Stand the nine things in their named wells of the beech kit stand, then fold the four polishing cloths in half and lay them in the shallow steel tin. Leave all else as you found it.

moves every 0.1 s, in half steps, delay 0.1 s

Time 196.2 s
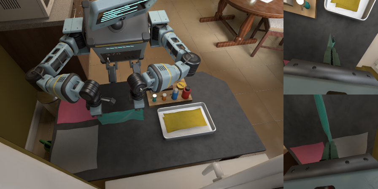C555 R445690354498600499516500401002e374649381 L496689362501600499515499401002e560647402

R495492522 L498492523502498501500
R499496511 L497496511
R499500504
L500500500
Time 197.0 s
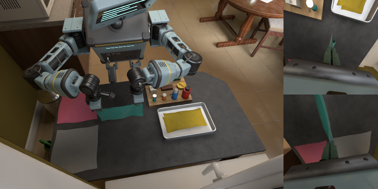C555 R444688359498600500516500401002e372648382 L495688368501600500516500401002e562647403

hold
hold
hold
hold
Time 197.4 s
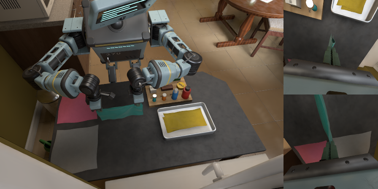C555 R444688359498600500516500401002e372648382 L495688368501600500516500401002e562647403

hold
hold
hold
hold
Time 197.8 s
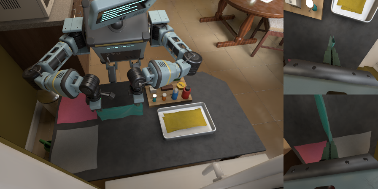C555 R444688359498600500516500401002e372648382 L495688368501600500516500401002e562647403

hold
hold
hold
hold
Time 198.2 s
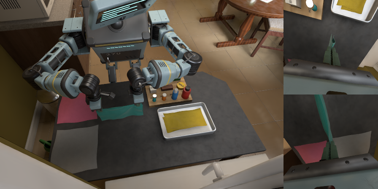C555 R444688359498600500516500401002e372648382 L495688368501600500516500401002e562647403

hold
hold
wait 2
B500503500
B500506500
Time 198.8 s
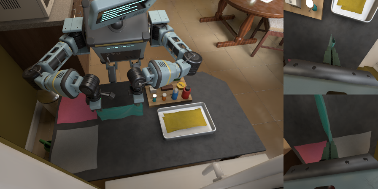C555 R444688359498600500516500401002e372648382 L495688368501600500516500401002e562647403

B500510500
B500513500
B500516500
B500519501
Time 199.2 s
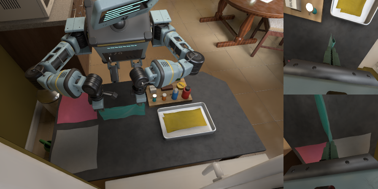C555 R448688360498600500516500401002e376648383 L499688368501600500516500401002e565647403

B500523501
B500526500
B500528500
L500500500 B500530500
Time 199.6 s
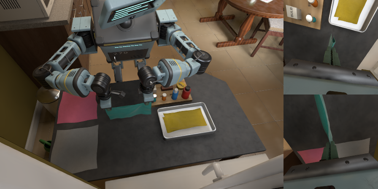C555 R458688361498600500516500401002e386648384 L508688370501600500516500401002e575647405

B499533500
B499535501
B500536501
B500537501
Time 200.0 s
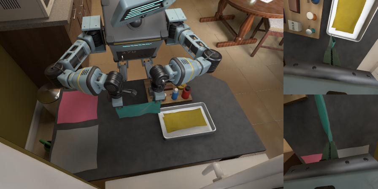C555 R472688363498600500517500401002e399648386 L522688372501600500516500401002e589647407

B500538500
B500539500
B500539500
B500539501
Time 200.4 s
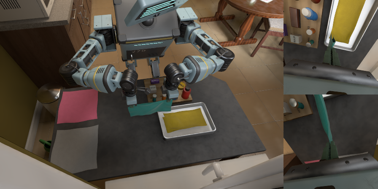C555 R488688366498600500517500401002e416648389 L539688374501600500516500401002e605647410

B500538501
B500538500
B500537500
B499535501
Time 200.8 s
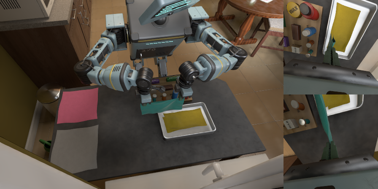C555 R505688368498600500517500401002e433648391 L556688377501600500517500401002e622647413

B499533501
B500531500
B500529500
B500527500
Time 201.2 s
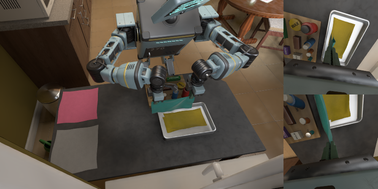C555 R519688371498600500517500401002e447648393 L570688380501600500517500401002e637647415

B500524500
B500521500
B500517501
B500514501
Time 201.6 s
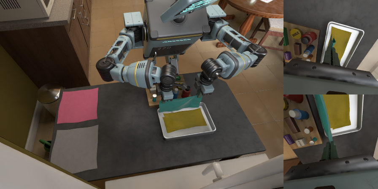C555 R530688372498600500517500401002e458648395 L581688381501600500517500401002e647647417

B500511500
B500507500
B500503500
hold
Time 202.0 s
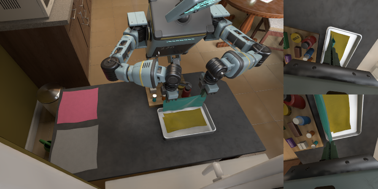C555 R535688373498600500517500401002e463648396 L586688382501600500517500401002e652647418

hold
hold
hold
hold
R501506504 L501506504
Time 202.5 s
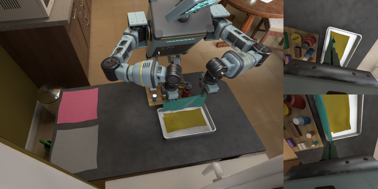C555 R535688373498600500517500401002e463648396 L586688382501600500517500401002e652647418

R502514508 L502514508
R505522511 L505522511500502500500
R505528513500502500500 L505528513
R505532513 L505534513
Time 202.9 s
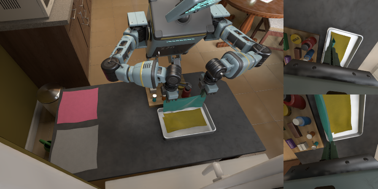C555 R536691375498600500517500401002e463649396 L586690383501600500516500401002e653648418

R504534509 L506536509
R504534499 L503534497
R503532487498500499500 L503532487
R504526476 L504526476
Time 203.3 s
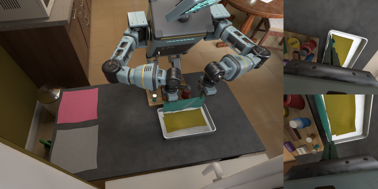C555 R537698376498600500516500401002e463653396 L587698385501600500516500401002e655652419

R505522470 L505522472
R507520469 L505520470
R505522470 L505522470
R503526472 L505524470
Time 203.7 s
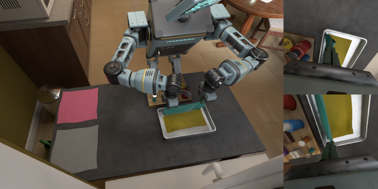C555 R538704370499600499516499401002e465655395 L588703379501600501516500401002e653655419

R504528474 L505526472
R504528474 L504528474
R504528474 L504528474498502500500
R504528474 L504528474
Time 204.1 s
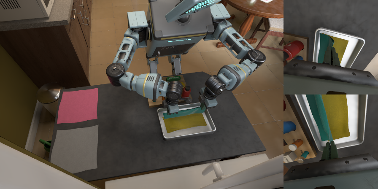C555 R539709364499600499516499401002e467658395 L589709373501600501516500401002e651658418

R506528476 L506528474e488504495
R504528474 L504528474
R504528474 L504526474
R504528474 L506528476
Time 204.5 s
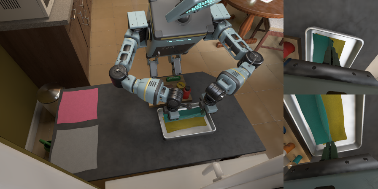C555 R539715359498600499516499401002e470661394 L590715367501600500515500401002e649659417

R504528476 L506528476
R504528474 L504528474
R504526474 L503526472
R504524474 L506524474
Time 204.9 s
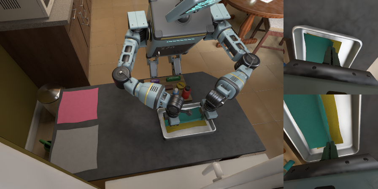C555 R540721353499600499516499401002e474663394 L591721362500600500515500401002e645662416

R504522476 L504522474
R505516480 L505516478
R502510483 L502510485500500498500
R502506491 L502504491
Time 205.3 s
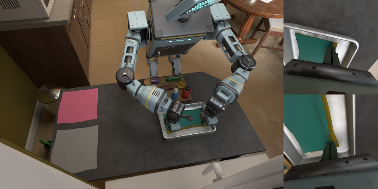C555 R541726348499600499516499401002e478665393 L592726357500600500515500401002e641664415

hold
hold
hold
hold
R500500494500500500511 L501500496500500500511
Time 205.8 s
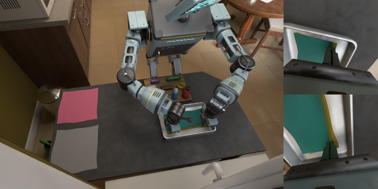C555 R542727347499600499516499401002e479665393 L592726356501600500515500401002e640664415

R501500489500500500520 L502500491500500500520
R501498489 L501498487
R501496489500500500506 L501496487498500500505
R503492489 L501492489
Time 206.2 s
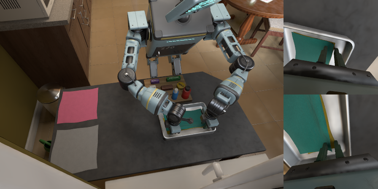C555 R542726345499600499516499401027e481665393 L592726354501600500515500401027e639664415

R503488489 L503488489
R501482489 L501482489
R500478492 L501476489
R500470494 L500470494
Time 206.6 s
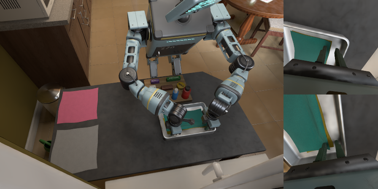C555 R542723343498600499516499401027e482664392 L593723351501600500515500401027e638663414

R501464496 L500464498
R500462500 L500462500
R500466500 L500466500
R500480500 L500482500e499486496
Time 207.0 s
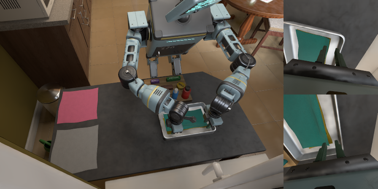C555 R542716343498600499516499401027e482660392 L593715351501600500515499401027e638659413

R500494500 Le500488498
hold
hold
hold
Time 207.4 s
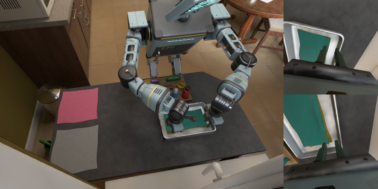C555 R542714342498600499516499401027e482659392 L593714351501600500515500401027e638657413

R490498502500500500504 L492498500500500500504
R478494503500500500513 L482494501500500500512
R464490503 L466490503
R453488504500500500508 L458488505502500500508
R449488503 L453486504
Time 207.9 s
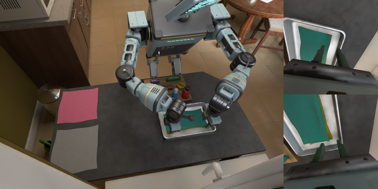C555 R538713343498600499516499401040e478658392 L589713351501600500515500401039e635657412

R448486505500500500508 L451486502500500500509
R448486505 L451488502
R450488505500502502508 L453488504500500500508
R462490504 L464490503
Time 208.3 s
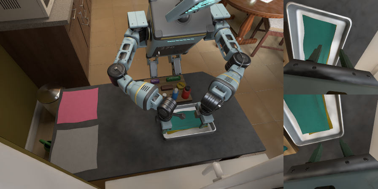C555 R527710344499600499516499401056e468657395 L579710352501600500515500401056e627656411

R474492503 L476492502
R486496502 L490496501
hold
hold
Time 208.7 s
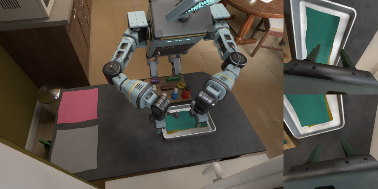C555 R520709345498600499515499401064e463656396 L573708352501600501515500401064e623655410

hold
B500498500
B500496500
B500493500
B500490500
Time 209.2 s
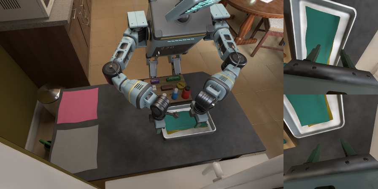C555 R520709345498600499516500401064e462656396 L572708352501600501515500401064e622655410

L498500500 B500486500
B500484500
B501481500
B501479500
